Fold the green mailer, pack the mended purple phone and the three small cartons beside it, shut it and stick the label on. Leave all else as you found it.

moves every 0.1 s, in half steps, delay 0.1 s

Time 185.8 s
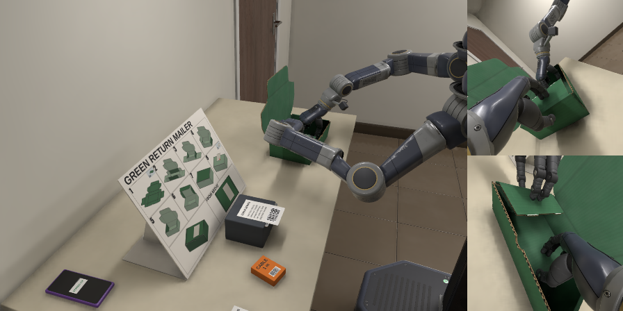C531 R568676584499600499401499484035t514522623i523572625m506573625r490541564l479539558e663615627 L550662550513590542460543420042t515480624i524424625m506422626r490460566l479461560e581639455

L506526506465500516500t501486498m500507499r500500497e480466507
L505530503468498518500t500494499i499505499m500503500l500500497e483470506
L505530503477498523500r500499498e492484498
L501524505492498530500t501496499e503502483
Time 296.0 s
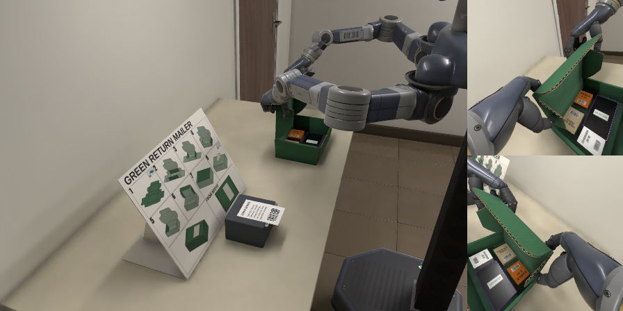C531 R556637607498593463400496495048t513516624i524578625m506580625r490541562l479540556e656587652 L537637559521592532556516419045t513483624i524422625m506423624r490460561l479460555e560583448

R540510480501498533500t502506499i500496500m500496499r500500497l500500498e566524511 L538516483525506524500t502495500r500499498l500499498
R539512481503494534500t502506499i500496500m500496499r500501498l500500498e563526507 L536522482525506524500i500505500m500503500l500499498
R538516483503494534500t502498500i500501500m500500501r500500506l500499505e561540504 L536526482525508524500t501498500i500504500
R535520484505494535500t502496501m500501501 L534532483522512525500t500500501i500504500m500501500r499499500
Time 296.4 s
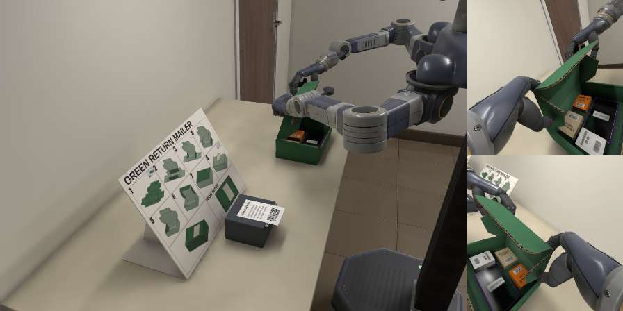C531 R563639603475590464405471493039t513520624i524574625m506575624r490541559l479540553e670591654 L544640556506587550547541422039t514479624i524422625m506427625r490459559l479459553e568591436

R534522483505492535500t503496501 L528534484521514524500t500501500i500503500m500499500l500500501
R533526484504490533500t503498501 L521532484513518524500t500499500i500501500m500499500r500500501
R529528487505488531500t504497500i500502500m500502499 L517528487507522523500i500499500r501501500l501500500
R525528489508482526500m500502500 L513524489499526521500t501500500i500498500m500499500l500500499
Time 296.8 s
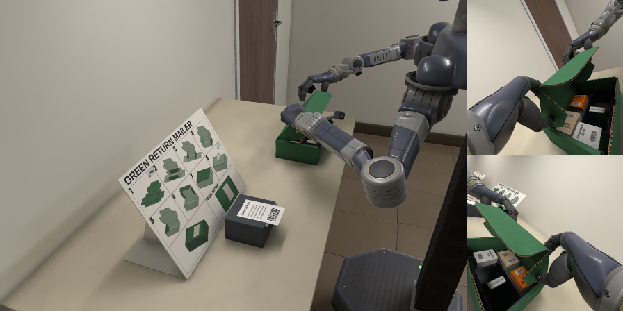C531 R570644600453581465418446484047t514515625i524577625m506577625r490541566l479539559e688615651 L549647553497579562526560424041t514480624i524421626m506427625r490459559l478459553e585628430

R522526494514478520500t504497500i500503500m500503500 L511520490495528520500t500499500i499500500
R515520498518474513500t503498500 L506518490489530519500t500501500i500499500m500498500
R513518498520472510500t502497500i500503500m500503500 L502514492484528519500t500504500i500498500m500496500e475486511
R512514500523472504500m500502500 L501512494483526518500t500507500i500496500m500492500r500500502l501501502e464472509
